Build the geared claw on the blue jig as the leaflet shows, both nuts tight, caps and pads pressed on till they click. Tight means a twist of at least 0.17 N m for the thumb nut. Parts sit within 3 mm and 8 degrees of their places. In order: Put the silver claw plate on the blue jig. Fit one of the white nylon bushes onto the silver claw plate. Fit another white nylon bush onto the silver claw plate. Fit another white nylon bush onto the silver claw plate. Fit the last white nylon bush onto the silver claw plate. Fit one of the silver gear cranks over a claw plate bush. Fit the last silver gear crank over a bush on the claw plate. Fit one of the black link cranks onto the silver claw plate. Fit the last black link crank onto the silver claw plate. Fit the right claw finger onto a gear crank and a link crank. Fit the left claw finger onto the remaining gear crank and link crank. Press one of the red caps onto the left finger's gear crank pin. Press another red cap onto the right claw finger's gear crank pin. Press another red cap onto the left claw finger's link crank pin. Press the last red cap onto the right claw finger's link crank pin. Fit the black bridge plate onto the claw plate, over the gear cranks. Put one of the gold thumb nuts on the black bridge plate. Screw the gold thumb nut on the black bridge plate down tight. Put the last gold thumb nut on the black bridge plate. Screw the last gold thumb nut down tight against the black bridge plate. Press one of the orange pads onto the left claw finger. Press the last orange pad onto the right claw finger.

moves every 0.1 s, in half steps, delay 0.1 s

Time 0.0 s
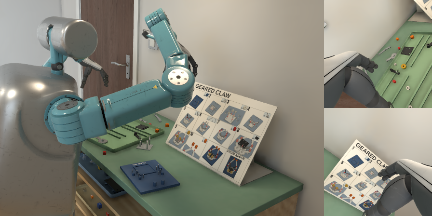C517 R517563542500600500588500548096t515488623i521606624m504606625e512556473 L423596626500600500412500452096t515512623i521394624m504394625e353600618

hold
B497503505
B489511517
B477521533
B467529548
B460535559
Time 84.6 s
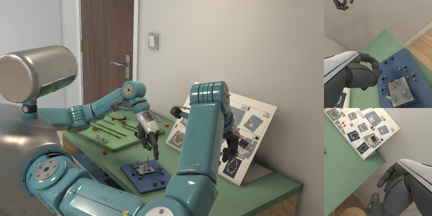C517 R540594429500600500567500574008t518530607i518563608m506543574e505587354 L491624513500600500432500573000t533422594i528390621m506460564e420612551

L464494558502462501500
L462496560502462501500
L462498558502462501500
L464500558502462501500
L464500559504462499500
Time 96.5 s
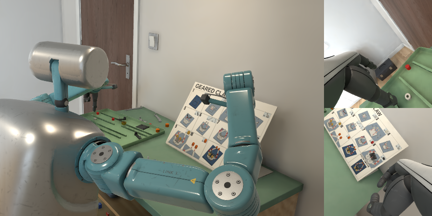C517 R559594464500600500555500584008t518530607i518563608m506543574e536587384 L414627643488598517559521422055t520497627i516395624m506458572e376609578

Li499498499m500499502
hold
hold
Lt500495501i500504500
Lt500489501i500510500
Lt500487501i500510500
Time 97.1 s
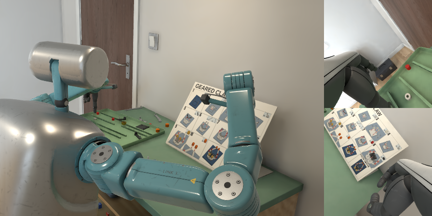C517 R559594464500600500555500584008t518530607i518563608m506543574e536587384 L414627643488598516559521422068t515511623i515400625m506457574e376609578

Lt500489498i500507498
Lt500489493i500508490
Lt500488485i501512482
Lt500489484i501510484
Lt501490489i501509491
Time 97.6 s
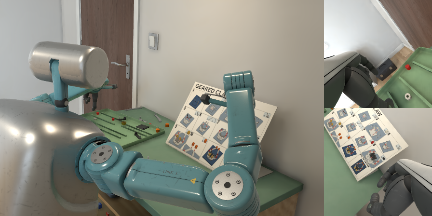C517 R559594464500600500555500584008t518530607i518563608m506543574e536587384 L414627643488598517559521422037t516490618i516419616m506457574e376609578

Lt501488495i501510498
Lt501490498i501510500
Lt501491499i501505500
Lt500499500i500501500
Lt500498498i501506497m500500498
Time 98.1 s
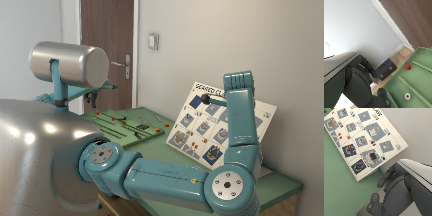C517 R559594464500600500555500584008t518530607i518563608m506543574e536587384 L414627643488598517559521422015t517474606i517433608m506457574e376609578

Lt499504500i500502500m499500500
Lt500498501m500500501
Lt500495499i500504499m500500499
Lt501500500i500499500m501500500
Lt501499500
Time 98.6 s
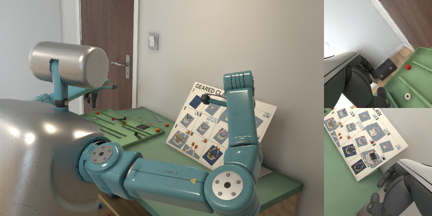C517 R559594464500600500555500584008t518530607i518563608m506543574e536587384 L414627643488598516559521422011t517472606i518436607m506457574e376609578

L503500501499498498500m500500501
L512500501496496496500
L521504503492494493500
L526512503488492490500
L524520504485490488500
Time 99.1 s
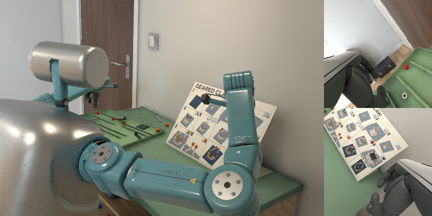C517 R559594464500600500555500584008t518530607i518563608m506543574e536587384 L416627643490599513562516423011t518471606i518434607m506457574e380609578

L515528504485490488500
L506532504487492488500
L501530502492494493500
L498522501496496496500
L500512500
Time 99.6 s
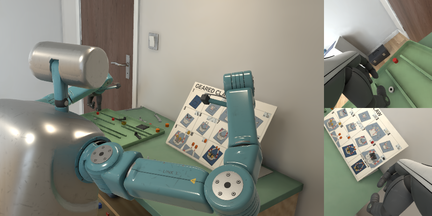C517 R559594464500600500555500584008t518530607i518563608m506543574e536587384 L420634643499600501568501427011t518471606i518434607m506457574e386609578

hold
hold
L500516500
L501532502498500501500
L501542502
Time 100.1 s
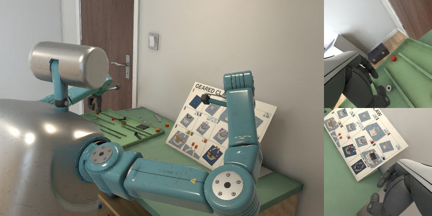C517 R559594464500600500555500584008t518530607i518563608m506543574e536587384 L420636643500600500569500428011t518471606i518434607m506457574e385611577

L500542500
L500534500
L500524500
L502514499
hold
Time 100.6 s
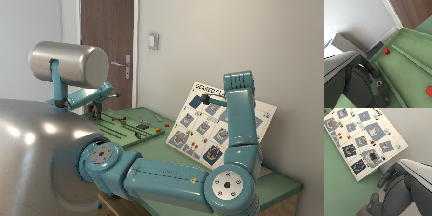C517 R559594464500600500555500584008t518530607i518563608m506543574e536587384 L420646643500600499569500428011t518471606i518434607m506457574e385615577

L500500500
hold
hold
L500502500
hold
L500502500
Li500500501
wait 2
Lt500495500i500504501
hold
L500500500i500505500
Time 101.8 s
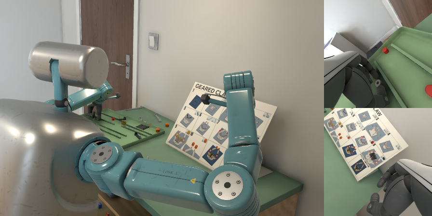C517 R559594464500600500555500584008t518530607i518563608m506543574e536587384 L420646643500600500569500428008t518469606i518436608m506457574e385615576

Li501505500
Lt500499500i501505500
Lt500499500i501505500
Lt500501499i500501499
Lt500499498i500501498m500500497
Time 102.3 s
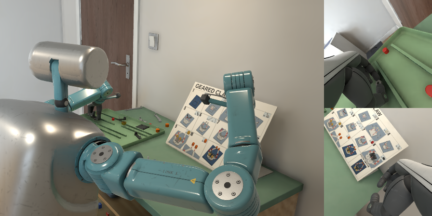C517 R559594464500600500555500584008t518530607i518563608m506543574e536587384 L420646643500600500569500428003t518467607i519442608m506457574e385615576

hold
Lt500497499i500502499m500500497
Lt500499500i500502500m500500497
Lm500500497
hold
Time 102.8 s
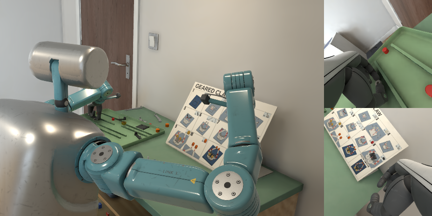C517 R559594464500600500555500584008t518530607i518563608m506543574e536587384 L420646643500600500569500428002t518466606i518441608m506457570e385615576

hold
hold
L500486500
L500470500
L500452500
L500442500
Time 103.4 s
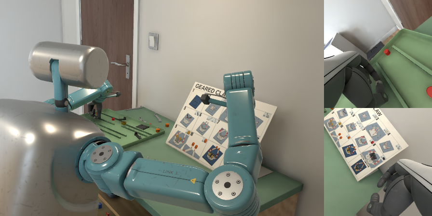C517 R559594464500600500555500584008t518530607i518563608m506543574e536587384 L420643643500600500569500428002t518466606i518442608m506457568e385614577

L500442500
L500452500
L500472500
hold
L500500500
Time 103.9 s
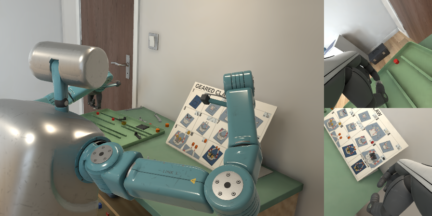C517 R559594464500600500555500584008t518530607i518563608m506543574e536587384 L420631643500600500569500428002t518466606i518442608m506457568e387608578

hold
hold
B496501497
Lt500498500i500503499 B485504490
Lm500499499 B470509480
B457513472
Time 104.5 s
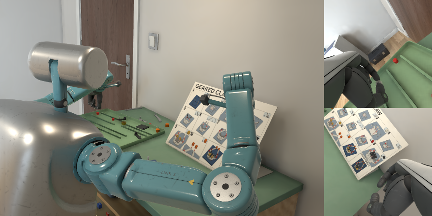C517 R558595463500600500555500583008t518530607i518563608m506543574e533587381 L420631643500600499568500427002t518466606i518442608m506457568e387608577

B449515467
Lt501497499i501503499 B448516465
B451515467
Lm500500499 B460512473
Li500504498 B473508482
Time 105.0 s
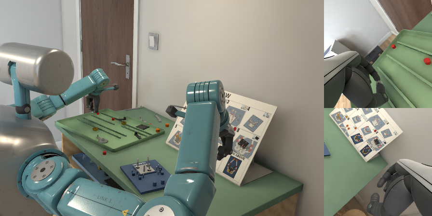C517 R535594429500600500565499576008t518530607i518563608m506543574e502587353 L421631625500600500559500419003t518467607i519442608m506456567e380608564

B489503492
hold
Lt500496498
Lm500500499
hold
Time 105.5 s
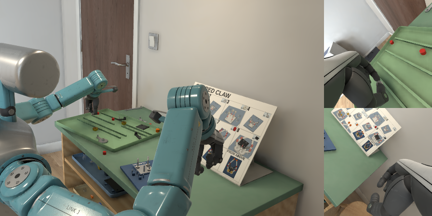C517 R529595421500600500568500574008t518530607i518563608m506543574e493587345 L421631620500600499556500417003t518467607i518442608m507456566e378608561

hold
hold
L499490498500508500500m500500499
L499478496500516500500
L497466492500524500500
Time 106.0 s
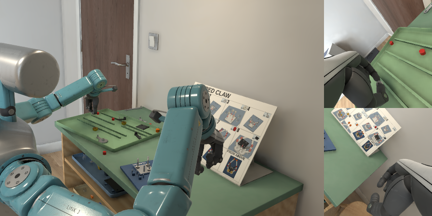C517 R529594421500600500568500574008t518530607i518563608m506543574e493587346 L421630620500600499553500415003t518467607i518442608m507456565e378608561

L495460486500530500500
L492456479500536500500
L492458471500538500500
L490462465500538500500
L488464464499538498500
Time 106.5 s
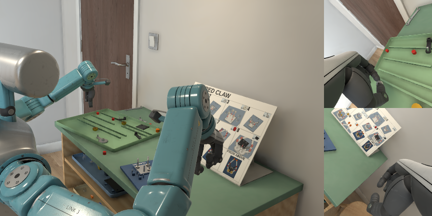C517 R529594421500600500568500574008t518530607i518563608m506543574e493587346 L419619615500600500526500403003t518467607i518442608m507456565e369607563

L487466462499540498500
L488468459498540501500e450484502
L487470458498538501500e444474501
L485472456499538498500e440470499
L485474456499538498500e446478497
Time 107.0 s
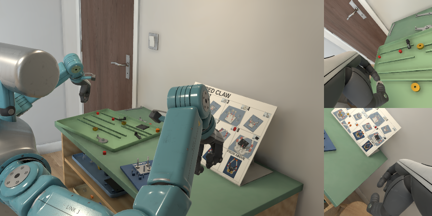C517 R529594421500600500568500574008t518530607i518563608m506543574e493587345 L416611604500600500490500400002t518467607i518442608m507456565e357604564

L485476456497538500500
L487476455497538500500
L486476453500538500500
L486476453500540500500
L484478455498538501500
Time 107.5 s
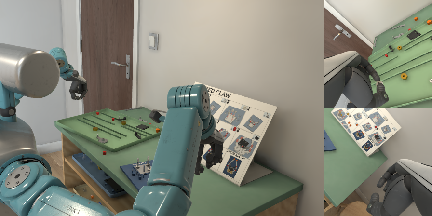C517 R529594421500600500568500574008t518530607i518563608m506543574e493587346 L412604592500600501457501410002t518467607i518442608m507456565e345600562

L485478456497538500500
L487478455499538498500
L486478453500538500500
L485478456498538501500
L487478458498536501500
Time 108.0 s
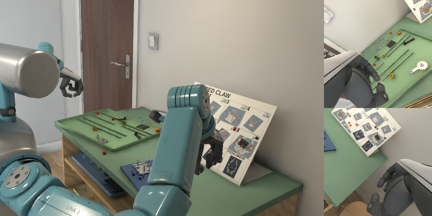C517 R529594421500600500568500574008t518530607i518563608m506543574e493587346 L409598580500600501428501430002t518467607i518442608m507456565e337598560

L488480464499532498500
L490486470499526498500
L492490479498518501500
L497494490498510501500
L500498497
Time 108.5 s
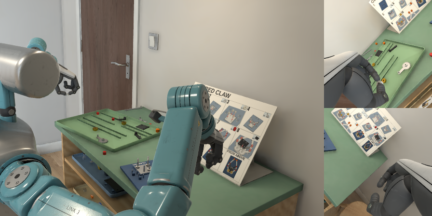C517 R529594421500600500568500574008t518530607i518563608m506543574e493587346 L406594572500600500414500449002t518467607i518442608m507456565e333597559

hold
hold
hold
L515504489500506500500
L530508476500516500500
L547512463500524500500
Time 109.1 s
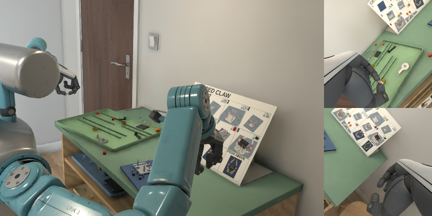C517 R529594421500600500568500574008t518530607i518563608m506543574e493587346 L406594572500600500413500450002t518467607i518442608m507456565e334597559

L559514455500530500500e547508513
L567516449500536500500
L570516444500538500500
L573518444500538500500
L573518444499538498500
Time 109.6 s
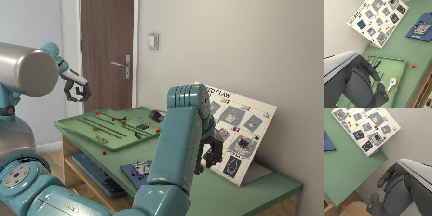C517 R528594421500600500568500574008t518530607i518563608m506543574e493586345 L422598559500600500403500477002t518467607i518442608m507456565e348600563

L572516443499538498500
L570516444500538500500
L573518444500540500500
L573518444499540498500
L572518443499538498500
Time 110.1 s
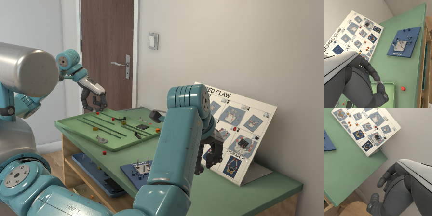C517 R529594421500600500568500574008t518530607i518563608m506543574e493586345 L441603544499600500401499512002t518467607i518442608m507456565e368604563

L570518444500538500500
L573518444502538499500
L573516444500538497500
L570516444499538498500
L570518444500538500500
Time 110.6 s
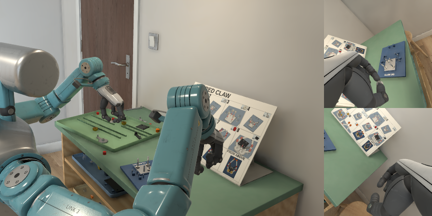C517 R529594421500600500568500574008t518530607i518563608m506543574e493586345 L460607530500600500411500546002t518467607i518442608m507456565e389606558

L572520443500538500500
L572522445500538497500
L568530448500538497500
L565540450500538500500
L559552452500538500500
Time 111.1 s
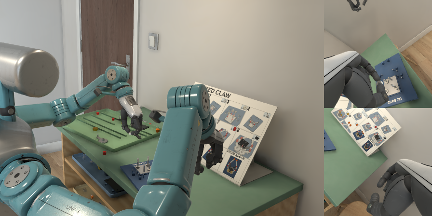C517 R529594421500600500568500574008t518530607i518563608m506543574e493586345 L479613515500600500432500574002t518467607i518442608m507456565e408605547

L549562459502538499500t499496498
L534568472500534497500
L523568483499530498500
L511560492500520500500
L503546498502510499500
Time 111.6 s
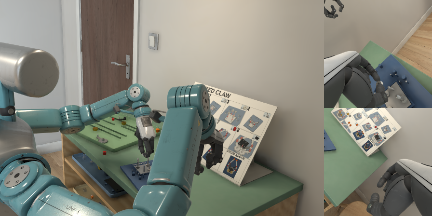C517 R529594421500600500568500574008t518530607i518563608m506543574e493586345 L490629506500600499459501591002t517467607i518442608m507456565e419608535

L500526500502504499500
hold
hold
hold
hold
